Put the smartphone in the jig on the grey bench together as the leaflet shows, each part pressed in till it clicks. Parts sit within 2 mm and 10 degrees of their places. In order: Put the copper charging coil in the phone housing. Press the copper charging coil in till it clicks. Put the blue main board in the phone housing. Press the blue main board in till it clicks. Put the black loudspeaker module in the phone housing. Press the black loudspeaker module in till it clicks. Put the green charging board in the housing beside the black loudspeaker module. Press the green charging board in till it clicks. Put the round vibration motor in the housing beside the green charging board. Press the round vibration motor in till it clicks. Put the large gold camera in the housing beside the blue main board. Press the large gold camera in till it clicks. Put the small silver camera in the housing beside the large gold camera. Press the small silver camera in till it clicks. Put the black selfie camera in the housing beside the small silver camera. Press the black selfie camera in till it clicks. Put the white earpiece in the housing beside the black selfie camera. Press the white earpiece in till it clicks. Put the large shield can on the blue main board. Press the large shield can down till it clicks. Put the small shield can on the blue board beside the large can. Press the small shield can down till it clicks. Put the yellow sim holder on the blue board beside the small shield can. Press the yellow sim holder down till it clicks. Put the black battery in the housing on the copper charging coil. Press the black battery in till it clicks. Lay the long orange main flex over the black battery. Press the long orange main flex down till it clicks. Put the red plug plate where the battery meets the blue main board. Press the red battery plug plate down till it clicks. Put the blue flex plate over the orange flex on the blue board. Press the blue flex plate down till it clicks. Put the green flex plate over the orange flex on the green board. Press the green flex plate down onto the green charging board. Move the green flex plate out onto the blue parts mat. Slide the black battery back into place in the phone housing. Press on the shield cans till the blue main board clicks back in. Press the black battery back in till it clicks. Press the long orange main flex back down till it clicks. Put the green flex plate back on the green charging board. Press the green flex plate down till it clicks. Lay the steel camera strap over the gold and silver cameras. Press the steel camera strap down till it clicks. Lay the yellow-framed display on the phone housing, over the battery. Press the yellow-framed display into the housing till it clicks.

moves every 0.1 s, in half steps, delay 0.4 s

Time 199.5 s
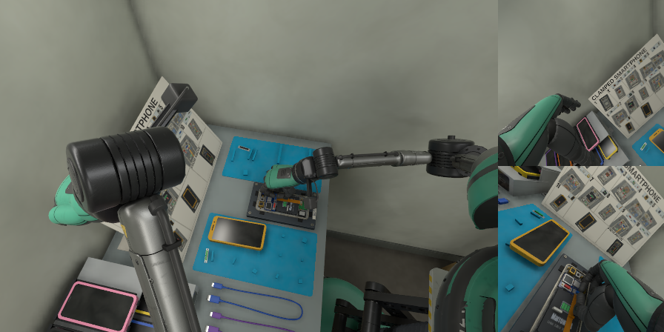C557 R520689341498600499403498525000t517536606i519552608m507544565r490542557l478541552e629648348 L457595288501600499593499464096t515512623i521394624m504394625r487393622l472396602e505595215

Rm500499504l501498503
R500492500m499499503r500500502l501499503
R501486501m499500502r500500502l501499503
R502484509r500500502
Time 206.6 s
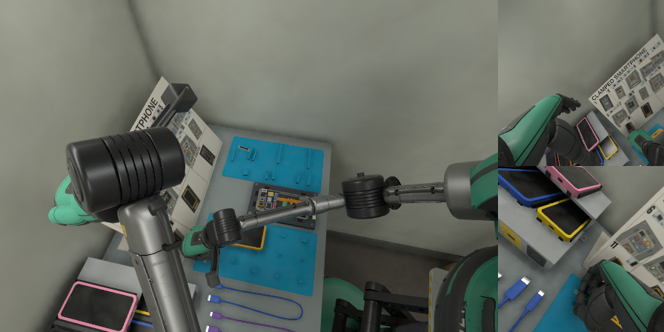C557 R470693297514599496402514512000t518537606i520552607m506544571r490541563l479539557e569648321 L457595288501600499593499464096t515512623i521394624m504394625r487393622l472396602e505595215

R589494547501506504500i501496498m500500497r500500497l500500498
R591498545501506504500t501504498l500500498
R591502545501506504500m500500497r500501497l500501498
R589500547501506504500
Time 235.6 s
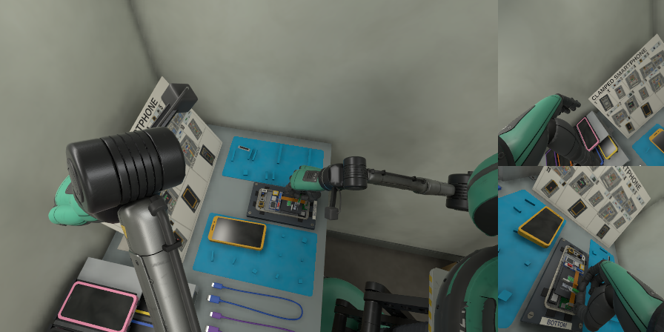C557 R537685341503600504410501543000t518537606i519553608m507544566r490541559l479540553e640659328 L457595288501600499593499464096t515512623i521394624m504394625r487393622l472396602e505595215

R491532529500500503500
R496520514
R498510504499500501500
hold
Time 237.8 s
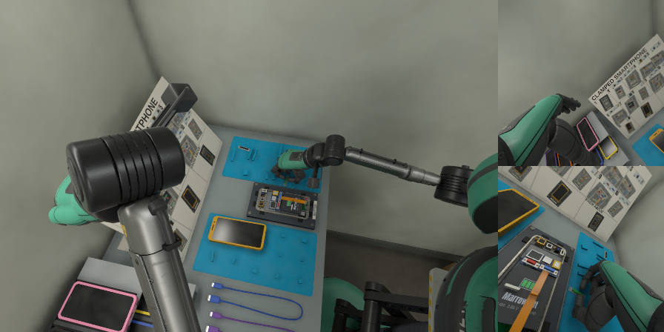C557 R530695360498600498410499543004t518533606i519559608m507544567r490541560l478541554e635658332 L457595288501600499593499464096t515512623i521394624m504394625r487393622l472396602e505595215

R502436460500496500500r500500502l500500501
R504450432500494497500r500500502l500500501
R507478411498492494500
R507494411498490494500
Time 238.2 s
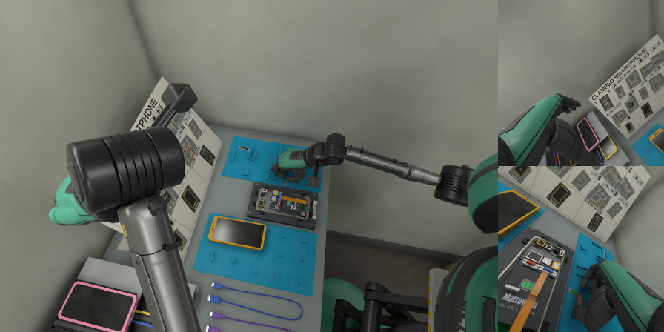C557 R530693359498600498410499543004t518533606i518561608m506544573r490541563l479539558e635658332 L457595288501600499593499464096t515512623i521394624m504394625r487393622l472396602e505595215

R505498424497492497500r500499501
R503500449499494499500
R503500470
R502500487499498499500
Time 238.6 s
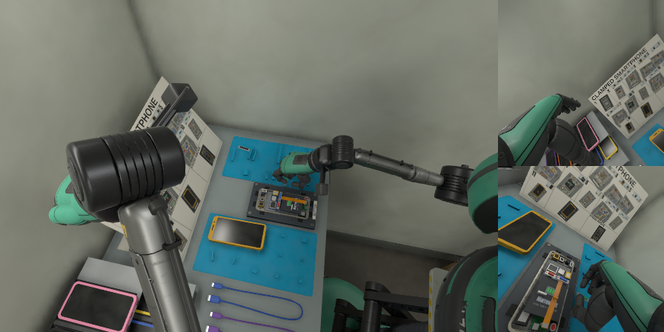C557 R531684346500600498408501540004t518533606i518561608m506543574r490541565l478539560e635658331 L457595288501600499593499464096t515512623i521394624m504394625r487393622l472396602e505595215

hold
hold
hold
hold
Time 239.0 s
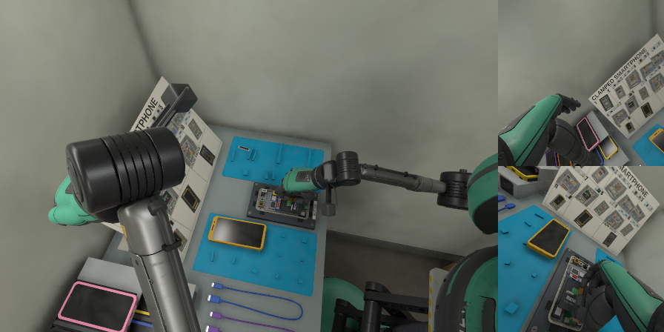C557 R532683335501600497406502535004t518533606i518561608m506543574r490540566l478539560e636659329 L457595288501600499593499464096t515512623i521394624m504394625r487393622l472396602e505595215

R499516496500500503500
R498532491500502506500
R499532493
R500520497
R500510500501500501500
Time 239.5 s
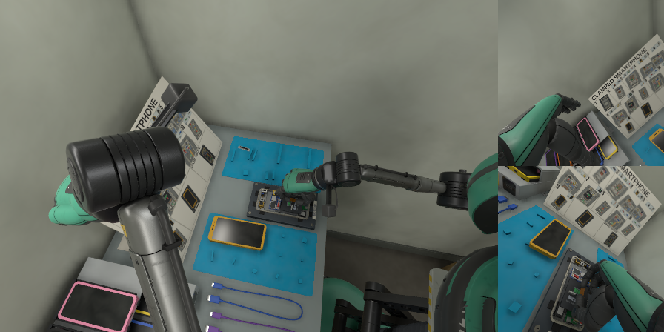C557 R532683334502600497406503535004t518533606i518561608m506543574r490540566l478539560e635659329 L457595288501600499593499464096t515512623i521394624m504394625r487393622l472396602e505595215

hold
hold
Rt500502501i500497500
Rt500504501i500495500
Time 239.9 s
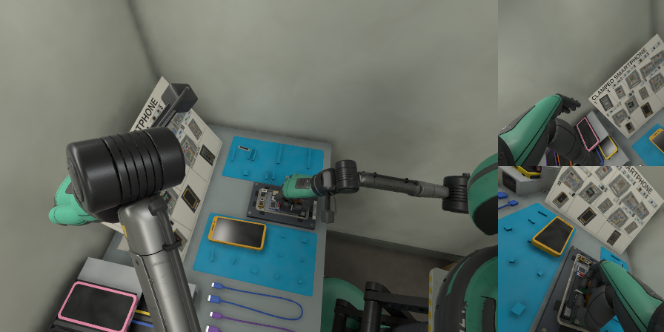C557 R531689333500600496407501536004t518533606i518561608m506543574r490540566l478539560e638660326 L457595288501600499593499464096t515512623i521394624m504394625r487393622l472396602e505595215

Ri500495500
Rt500503500i501495500
Ri501495500
Ri501495500
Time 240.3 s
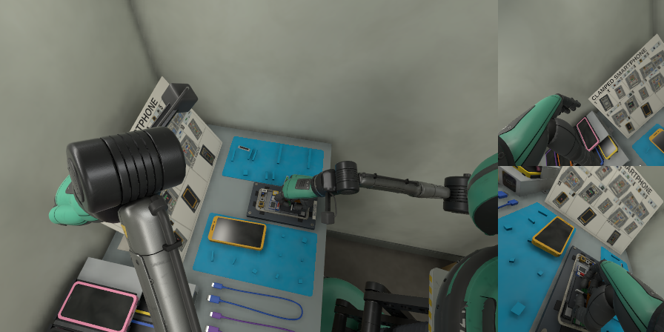C557 R531689333499600497407500536003t518534606i518560608m506543574r490540566l478539560e638660326 L457595288501600499593499464096t515512623i521394624m504394625r487393622l472396602e505595215

Rt500502500
Rt500501498i500497498m500500499
Rt501509494i501491493m500500497r500500497l501500498
Rt502515490i503485489
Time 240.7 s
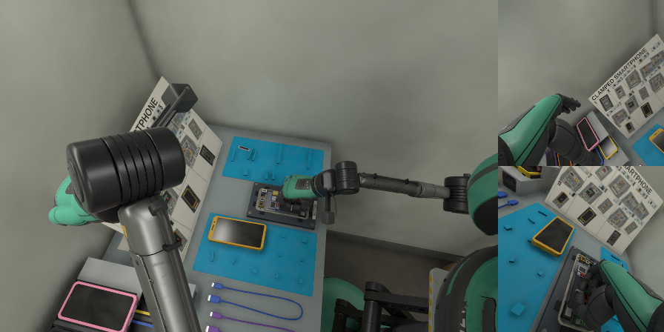C557 R531689333499600497407500536000t518537606i519554608m506543574r490540566l478539560e638660326 L457595288501600499593499464096t515512623i521394624m504394625r487393622l472396602e505595215

Rt502516490i502485489m500500497r500500497l501500497
R500494500t502517490i502484489m500500497r500500497l501500497
R500492500t503518489m500500497r500500497
R496492501500498500500i503483488m500500497r500500497l500500498
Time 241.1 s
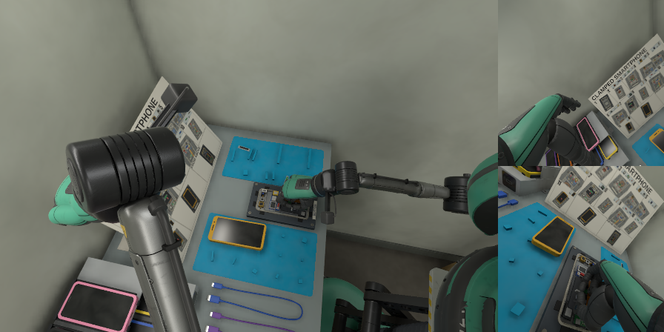C557 R531690333499600497407500536000t518538605i521552607m506544572r490540565l479539559e638660326 L457595288501600499593499464096t515512623i521394624m504394625r487393622l472396602e505595215

R489496502501494501500m500500497r500500497l500500498
R486500502501494501500
R487502501503494500500i504483487m500500497r500501497l500501498
R492500499
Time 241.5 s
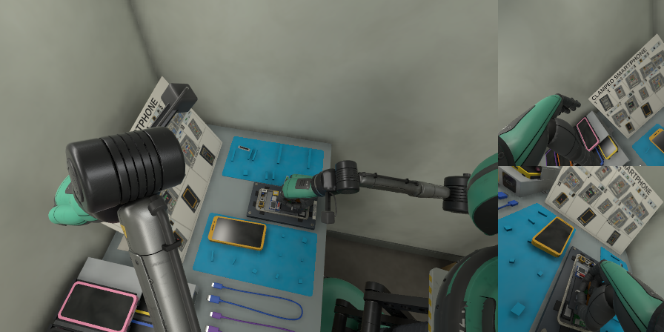C557 R531689333499600497407500536000t517538606i519552608m506544569r490540561l479539555e638660326 L457595288501600499593499464096t515512623i521394624m504394625r487393622l472396602e505595215

hold
Rm500501498r500501499l500501499
R501500499
hold
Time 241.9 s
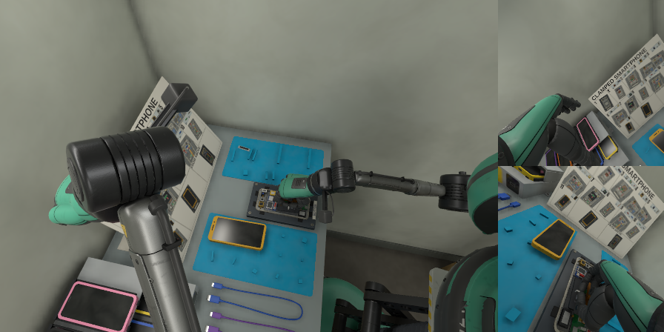C557 R528689333499600498405499532000t517538606i519552608m506544565r490540558l479540553e636660328 L457595288501600499593499464096t515512623i521394624m504394625r487393622l472396602e505595215

Rr499502499l500501499
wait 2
R500502500
R499506499
R500508497
R501506499
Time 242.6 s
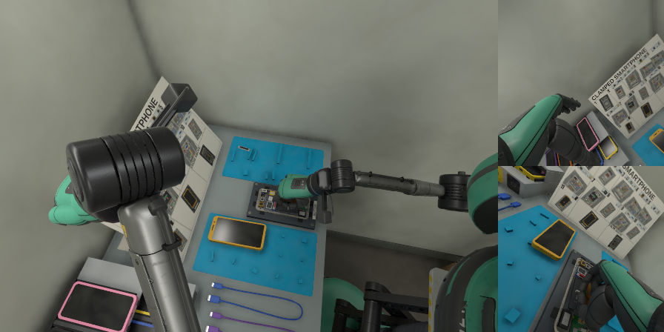C557 R528689333498600498405499532000t517538606i519552608m506545563r490543556l478542551e635660328 L457595288501600499593499464096t515512623i521394624m504394625r487393622l472396602e505595215

R500504500
hold
R500502500500500500500
hold
